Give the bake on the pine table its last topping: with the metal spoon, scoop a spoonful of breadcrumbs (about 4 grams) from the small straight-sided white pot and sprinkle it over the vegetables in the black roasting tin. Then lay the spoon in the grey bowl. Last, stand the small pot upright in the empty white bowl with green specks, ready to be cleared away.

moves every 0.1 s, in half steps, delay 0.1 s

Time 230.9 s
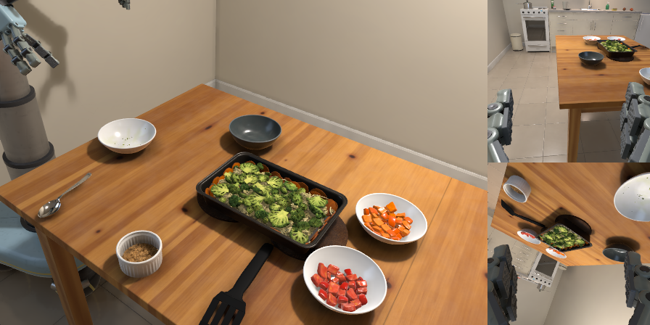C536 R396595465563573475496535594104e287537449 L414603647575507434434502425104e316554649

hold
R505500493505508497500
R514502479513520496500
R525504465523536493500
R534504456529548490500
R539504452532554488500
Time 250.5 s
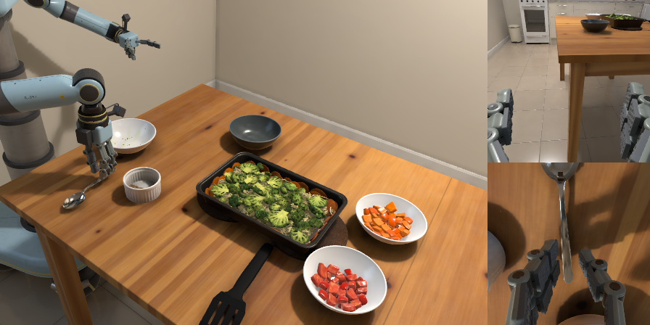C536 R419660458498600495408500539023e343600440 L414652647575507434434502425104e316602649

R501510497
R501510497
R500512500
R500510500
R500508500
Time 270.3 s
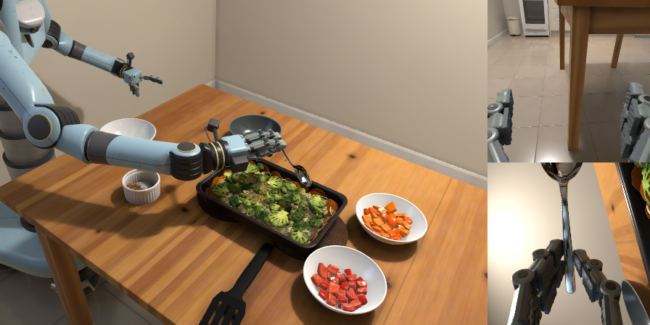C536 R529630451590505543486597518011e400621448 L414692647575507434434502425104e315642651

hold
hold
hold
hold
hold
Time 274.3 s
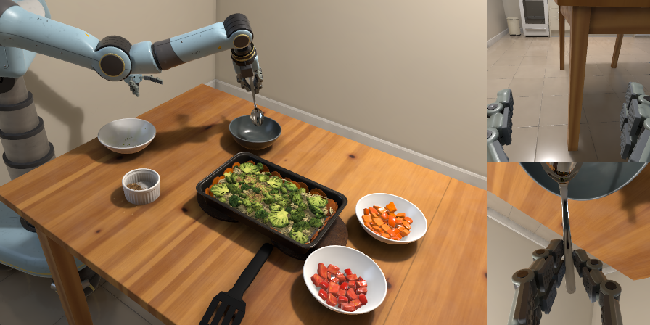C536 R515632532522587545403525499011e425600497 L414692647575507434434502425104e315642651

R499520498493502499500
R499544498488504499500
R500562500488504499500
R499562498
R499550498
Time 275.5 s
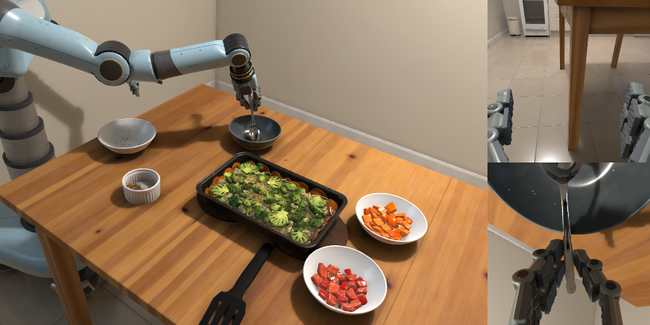C536 R515647532524589538403526499011e423604499 L414692647575507434434502425104e315642651

hold
R499498498
hold
R499494498500500500504
R494478492
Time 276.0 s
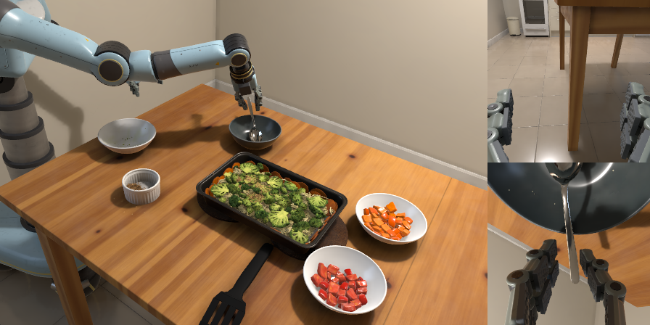C536 R515647532523589538403526499027e423604499 L414692647575507434434502425104e315642651

R488456484500500500514
R484438472504498498500
R478438464505496497527
R470462448509490496500
R457490436512486492532
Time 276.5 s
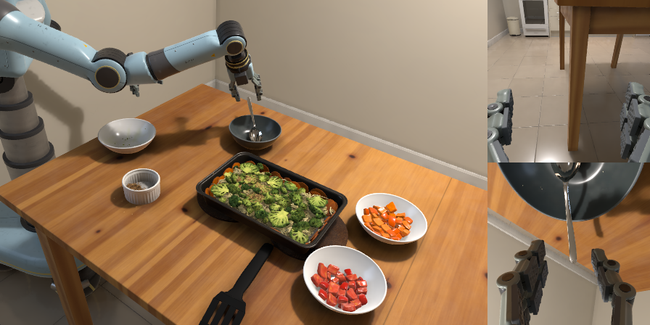C536 R511635526524588541404527498055e422607495 L414692647575507434434502425104e315642651

R446510424509480487500
R440514420504476480526
R434514417496472473500
R428514413491468469517
R420516410488462466500
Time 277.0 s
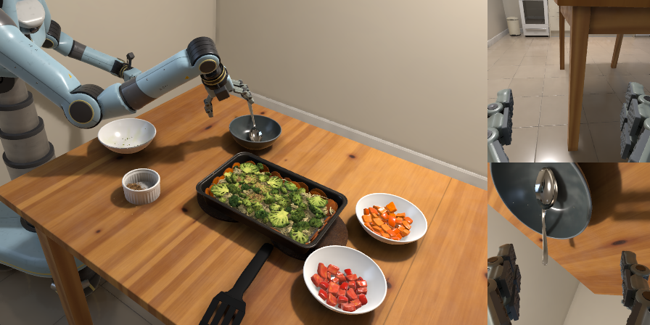C536 R498637507531582548412543482104e411623476 L414692647575507434434502425104e315642651

R417516414483460466500
R428514431484464472500
R446510449488470479500
R471506472492482488500
hold
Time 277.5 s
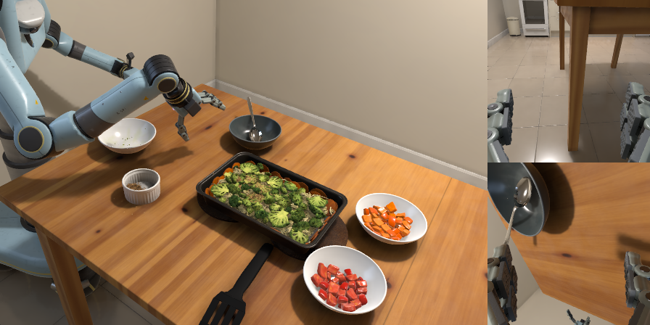C536 R481640490537580548434559453104e391631450 L414692647575507434434502425104e315642651

hold
hold
hold
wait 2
R498500496
hold
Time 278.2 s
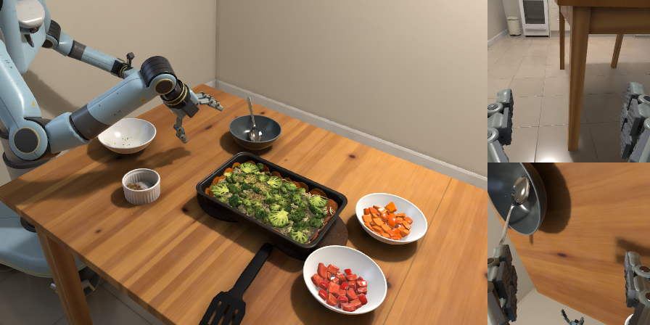C536 R481640489537580548435559452104e389631448 L414692647575507434434502425104e315642651

hold
R500498500
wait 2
L500498500
R500500500 L500494500
Re495494503 L500488500e500490500
Re493488504 L500482500e502482499
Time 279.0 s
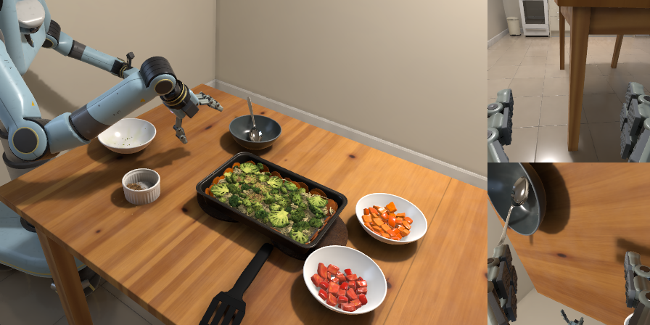C536 R481640489537580548435559452104e389630448 L414691647575507434434502425104e315642651

R498500501e490482507 L500476500e504476498
Re488482508 L500474500e502474499
Re488478508 L500470500e502470499
Re488476508 L500466500e501466497
Re487472509 L500460500e501462497
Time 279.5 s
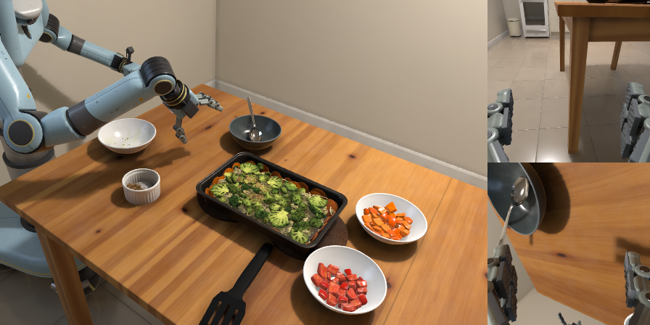C536 R480640489537580548435559452104e387626449 L414685647575507434434502425104e315636651

Re487468511 L500458500e501458497
Re486466512 L498456501e501456497
R500500500e487466511 L500454500e501456497
R499500498500500500500e487466511 L499452498e499456498
Re490464512 L499452498e497456499
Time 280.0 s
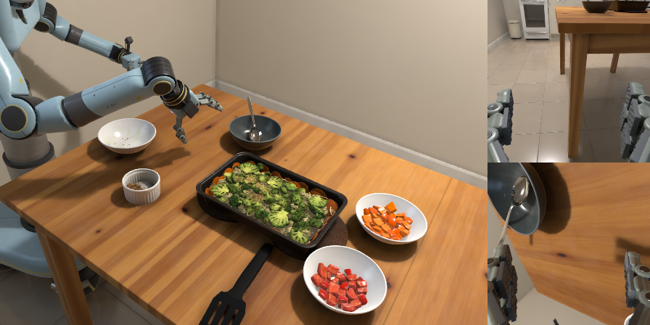C536 R480640489537580548435559452104e384619452 L414674647575507434434502425104e315626650

Re490464512 L499452498e499456498
Re491464513 L500454500e500456500
Re490464512 L500456500e502456499
R500498500e493462513 L498458501e504456498
Re493462513 L498460501e505456497
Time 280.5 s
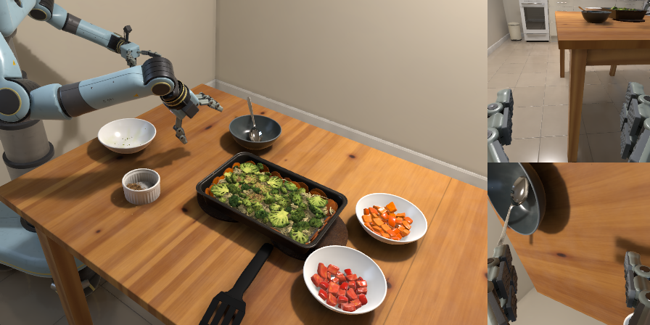C536 R480640489537580548435559452104e381610455 L414662647575507434434502425104e315615650

R500498500500500500500e495464512 L500464500e505460497
Re496470509 L499466498e504466498
Re497476508 L499470498e500472500
Re498480505 L498476501e500478500
L500482500e500482500
